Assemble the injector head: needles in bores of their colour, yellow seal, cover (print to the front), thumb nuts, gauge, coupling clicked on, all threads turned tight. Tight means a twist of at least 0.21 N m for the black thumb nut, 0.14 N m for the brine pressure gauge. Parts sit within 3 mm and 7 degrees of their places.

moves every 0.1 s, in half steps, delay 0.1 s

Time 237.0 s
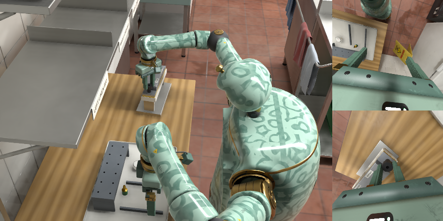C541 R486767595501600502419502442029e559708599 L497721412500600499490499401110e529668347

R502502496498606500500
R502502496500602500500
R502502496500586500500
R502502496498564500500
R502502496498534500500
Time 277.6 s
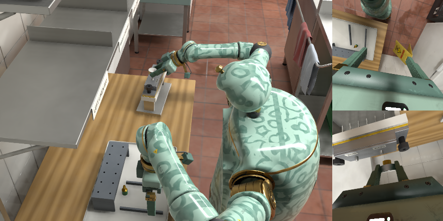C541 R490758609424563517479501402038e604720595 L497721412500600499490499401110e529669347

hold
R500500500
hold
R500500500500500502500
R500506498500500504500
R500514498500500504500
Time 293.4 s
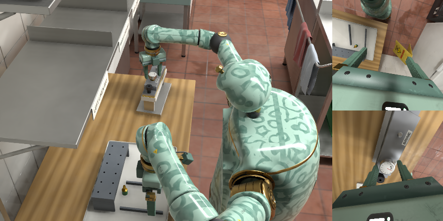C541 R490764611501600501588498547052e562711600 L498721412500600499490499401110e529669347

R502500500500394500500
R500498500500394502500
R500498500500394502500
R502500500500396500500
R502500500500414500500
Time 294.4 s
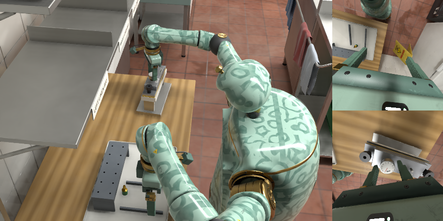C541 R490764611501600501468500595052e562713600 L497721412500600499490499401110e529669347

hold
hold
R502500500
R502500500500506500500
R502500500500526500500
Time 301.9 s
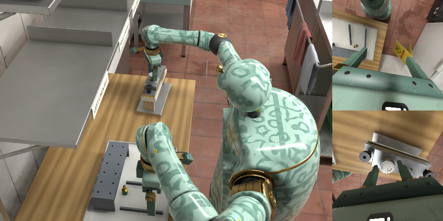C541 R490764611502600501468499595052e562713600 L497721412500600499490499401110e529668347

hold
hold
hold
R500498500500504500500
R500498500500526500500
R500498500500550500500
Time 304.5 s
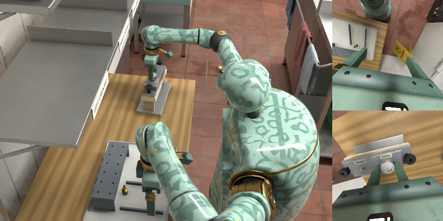C541 R490764611501600501460502408038e562710600 L497721412500600499490499401110e529669347

R502500498500606500500
R502500498500606500500e500490502
R502500498500606500500
R502500498500606500500
R502500498500606500500
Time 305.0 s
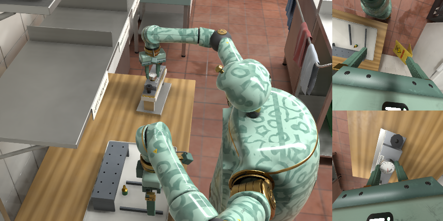C541 R490764611501600501401501485038e562708600 L497721412500600499490499401110e529669347

R502500498500604500500
R502500498500586500500
R502500498500564500500
R502500498500536500500
R502500498500512500514
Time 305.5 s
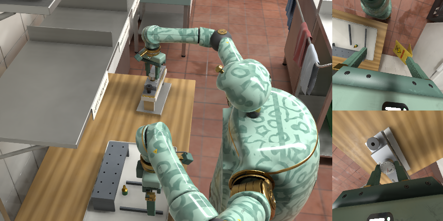C541 R490765611501600501418500557038e562708600 L497721412500600499490499401110e529669347

hold
hold
hold
R500500500500496500500
R500500500500476500500
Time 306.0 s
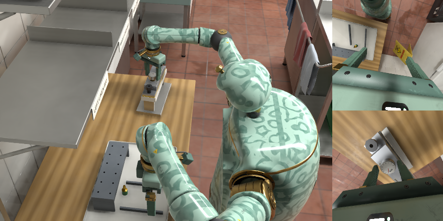C541 R491765611501600501421500561052e562708600 L497721412500600499490499401110e529669347

R500498500500452500500
R500498500500428500500
R500500500500410500500
R500500500500402500500
R502498500500400500500e500496502
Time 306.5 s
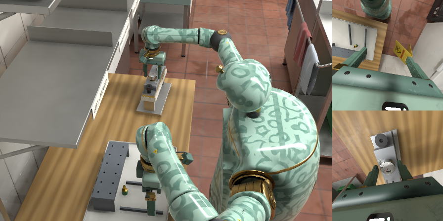C541 R490765611501600501401501513052e562709600 L497721412500600499490499401110e529669347

R502498500500400500500
R500498498500400500500
R500500500500400500500
R500500500500402500500
R502500500500402500500
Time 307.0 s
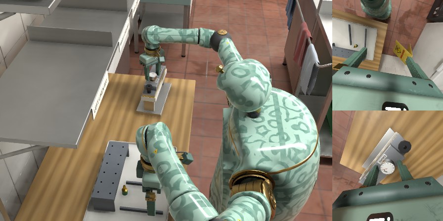C541 R490765611501600501438502421052e562710600 L497721412500600499490499401110e529668347

R502498500500400500500
R500498500500400500500
R500498500500404500500
R500500500500420500500
R502500500500440500500
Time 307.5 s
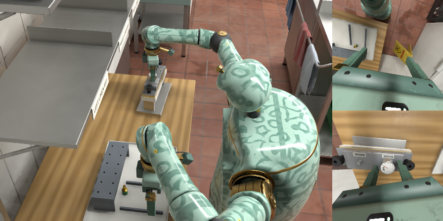C541 R490765611501600501518501402052e562711600 L497721412500600499490499401110e529668347

R502498500500466500500
hold
hold
R500500500500502500476
hold
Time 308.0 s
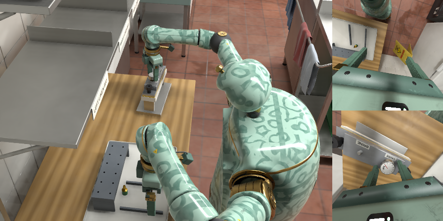C541 R491765611501600501545500411052e562711600 L497721412500600499490499401110e529668347

hold
hold
R500498498500504500500
R500498498500522500500
R500500498500546500500
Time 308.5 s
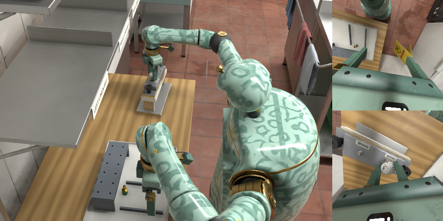C541 R490765611502600501541500409038e562711600 L497721412500600499490499401110e529668347

R500500498500572500500e500490502
R500500500500590500500
R500500500500596500500
R500500500500598500500
R500500500500600500500
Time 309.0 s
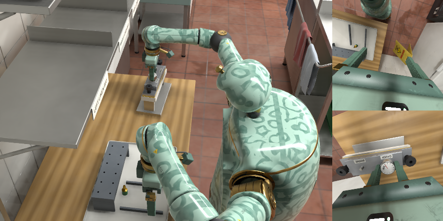C541 R490765611501600501467501405038e562710600 L497721412500600499490499401110e529669347

R500500500500596500500
R500500500500580500500
R500500500500562498500
R500500500500550498500
R500500500500544500500
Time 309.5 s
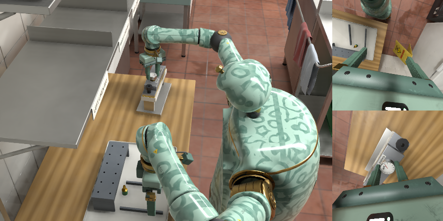C541 R490765611501600501412501453038e562709600 L497721412500600499490499401110e529669347

R502500500500540500500
R502500500500536498500
R502500500500524498500
hold
R500500502
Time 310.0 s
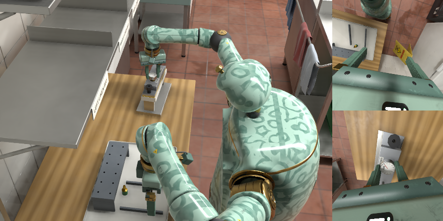C541 R490765611501600501402502478038e562709600 L497721412500600499490499401110e529669347

hold
R500500502502506500514
hold
R502500500500504500500
hold
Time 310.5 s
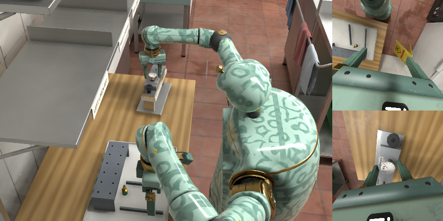C541 R490765611502600501402502481052e562709600 L497721412500600499490499401110e529669347

R500494500
R500474498500498500500
R498454492500496500500
R494458472500486500500
R493474452500474500500e494486498
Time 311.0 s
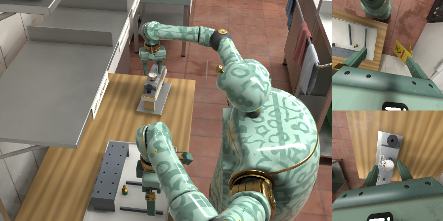C541 R490758609501600501402501478052e562708600 L497721412500600499490499401110e529669347

R489488442500466500500
R489498438500464500500
R489502436500464500500
R487500434498464500500
R487502428498464500500
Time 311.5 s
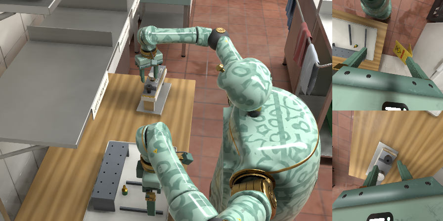C541 R486757591501600501416502445052e558706599 L497721412500600499490499401110e529668347

R487504424500464500500
R487508414500466498500
R487514404498468500497e458488488
R487518400498472500500e458490484
R487518400500478500500
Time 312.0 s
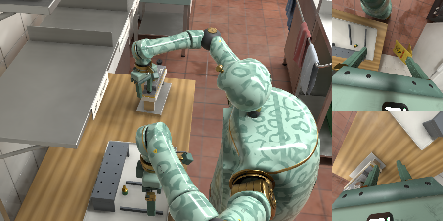C541 R482759570501600501435502424049e551705596 L497721412500600499490499401110e529668347

R487520398500480500500
R487522398498480500497
R487524398498480500500
R487522400500480502500
R487522400500480502500
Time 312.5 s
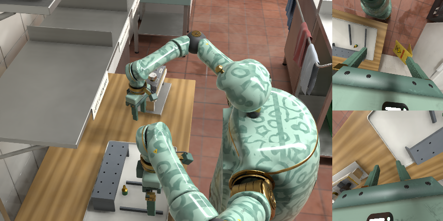C541 R478766541501600502452502412046e535704589 L497721412500600499490499401110e529669347

R487522398498482502497
R487522398498482500500
R487520400500480500500
R487522400500480502500
R487522400498480502497
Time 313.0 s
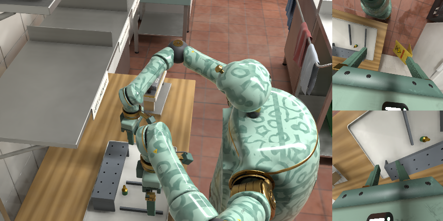C541 R473773511500600502471502404043e513706570 L497721412500600499490499401110e529668347

R485522400498480502500
R485522400500480502500
R483528402500482500500
R481532408498486500500
R481532430
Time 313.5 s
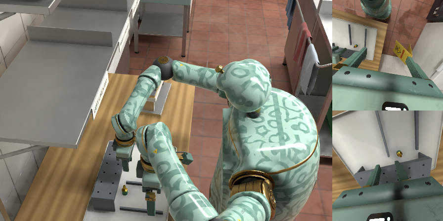C541 R469779486500600502487502401040e503710551 L497721412500600499490499401110e529668347

R483528452500498502500
R490516478
hold
R500500502
hold
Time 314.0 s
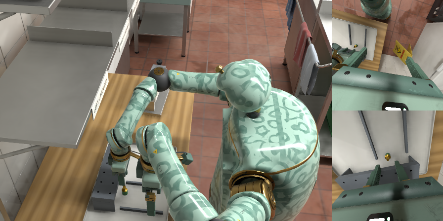C541 R467784477500600502489502401040e499715540 L497721412500600499490499401110e529669347

hold
hold
R500518500
R500538500498500500500
R500550500
R500554500
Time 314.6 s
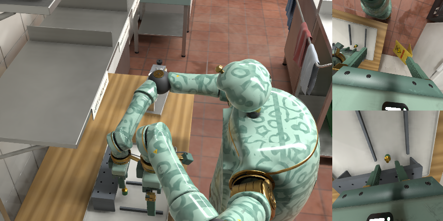C541 R467790477500600501489501401040e499718540 L497721412500600499490499401110e529669347

R500550500
R500542500
R500534500
R500530500
R500516500500500502500
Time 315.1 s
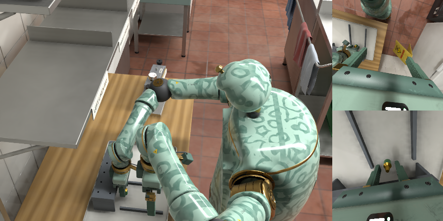C541 R466803477500600501489501401040e500727538 L497721412500600499490499401110e529669347

R502504500
hold
hold
R500500500500500500469
hold
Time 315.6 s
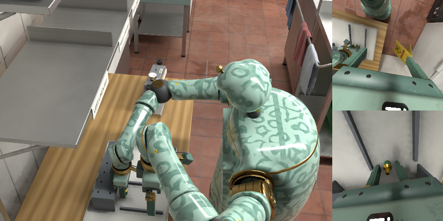C541 R466804477499600501489501401035e500727538 L497721412500600499490499401110e529669347

hold
hold
R502494500
R502472500
R502444504
R510424514
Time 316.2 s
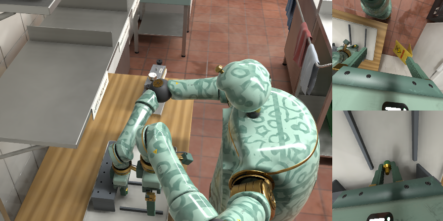C541 R467801477499600501489501401021e500726538 L497721412500600499490499401110e529669347

R518416528
R521416548
R523424566
R523442586500502498500
R519460600
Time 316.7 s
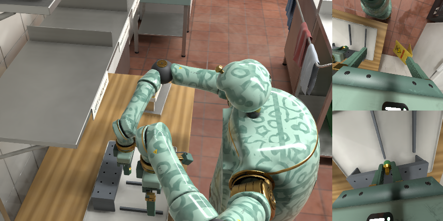C541 R471780487498600500489500401021e503711551 L497721412500600500490500401110e529669347

R517472604500504498500
R515476606
R515478606502504498500
R513476608
R513478608502502498500
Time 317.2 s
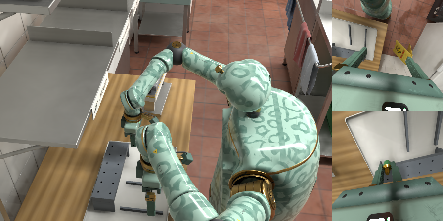C541 R476771517499600500485500401021e520706578 L497721412500600500490500401110e529669347

R515478608502504498500
R515478606
R513478606500502500500
R513476608500504500500
R513476608
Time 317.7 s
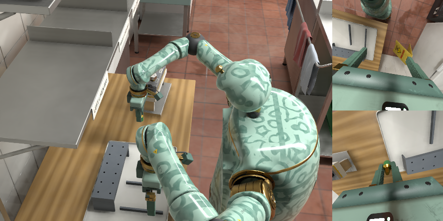C541 R479765544500600500483500401021e536706590 L497721412500600500490500401110e529669347

R513478606502504498500
R513478606
R515478606502502500500
R515480606502504500500
R517484606
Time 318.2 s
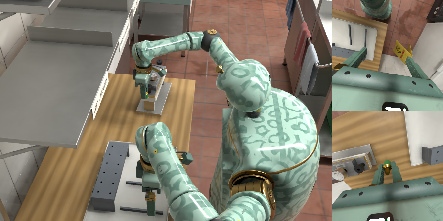C541 R484759576501600501480501402021e554707598 L497721412500600499490500401110e529669347

R517490606
R519494606
R521496608
R523498608
R521498606
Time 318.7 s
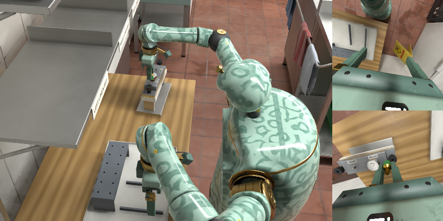C541 R489756605502600501479501402021e561709600 L497721412500600499490499401110e529669347

R521498604
R519502596
R513512572502500502500
R508520544
R504516520
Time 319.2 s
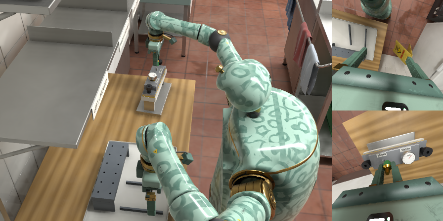C541 R495758629501600500479501402021e560710599 L497721412500600499490499401110e529669347

hold
hold
hold
R496508500
R494516500500500502500
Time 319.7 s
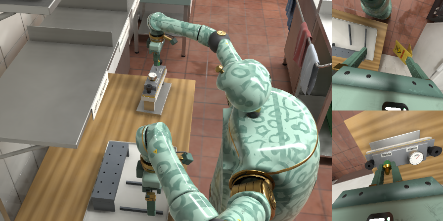C541 R495760630501600501479501402021e560710599 L497721412500600499490499401110e529669347

R496512500
R500504500
R500506498
R500512498
R500514500
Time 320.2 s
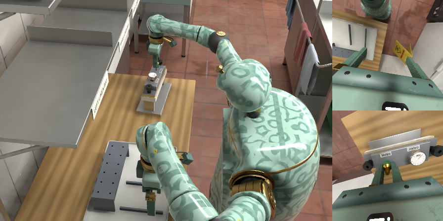C541 R494763630500600501479501402021e560711599 L497721412500600499490499401110e529669347

R500512500
R502508500
hold
hold
hold
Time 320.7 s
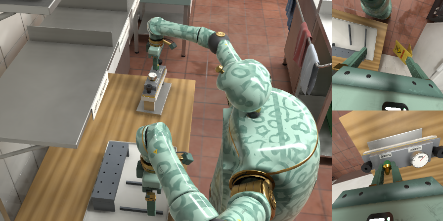C541 R494765630500600501479501402021e560711599 L497721412500600499490499401110e529669347

R502508500
R502516500
R500520500
R502522500
R502528500
R502532500
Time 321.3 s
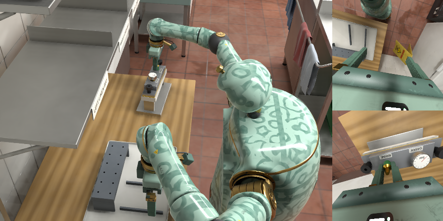C541 R494766630499600502479502402021e560712599 L498721411500600500490500401110e529669347

hold
R502524500
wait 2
R502516500
R502508500
R502500500
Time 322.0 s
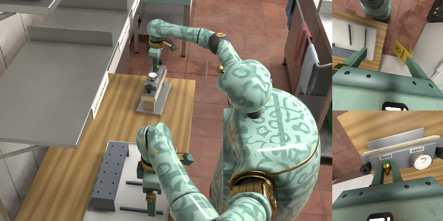C541 R494767630500600502479502402021e560712599 L498721411500600500490500401110e529669347

R502492498
hold
hold
hold
R500492498500500500523
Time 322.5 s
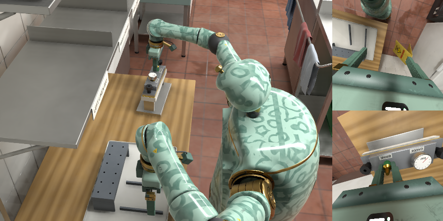C541 R494767630500600501479501402021e560712599 L497721412500600499490499401110e529669347

hold
R502494498
hold
R500498502
R502478500
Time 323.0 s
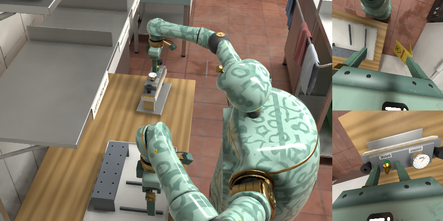C541 R494766630500600501479501402044e560712599 L497721412500600499490499401110e529669347

R504454498
R514436494500500500503
R530430492500500500508
R556446489
R580466483500500498506
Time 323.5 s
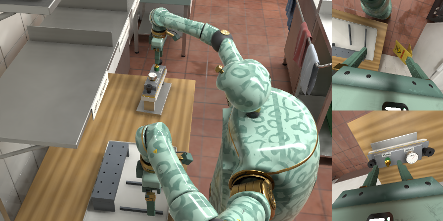C541 R498752629499600501479501402052e563709600 L497721412500600499490499401110e529669347

R590478481
R586482481
R570486485
R550490489e544512496
R526496494e520510500
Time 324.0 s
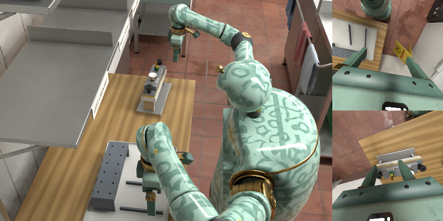C541 R520746624500600502479502402058e586712600 L498721412500600499490499401110e529669347

R508500498498500498503e506504500
Re500500502
R502500498500500500500
R502500500
R500500500
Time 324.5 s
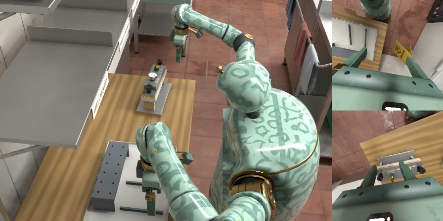C541 R521746624500600502479502402061e587713600 L497721412500600499490499401110e529669347

hold
hold
hold
hold
hold
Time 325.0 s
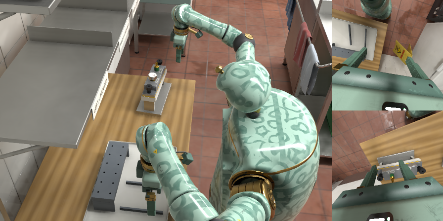C541 R521746624500600502479502402061e587713600 L497721412500600499490499401110e529669347

hold
hold
hold
hold
hold
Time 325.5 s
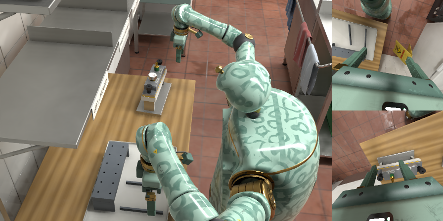C541 R521746624500600502479502402061e587713600 L497721412500600499490499401110e529669347

done
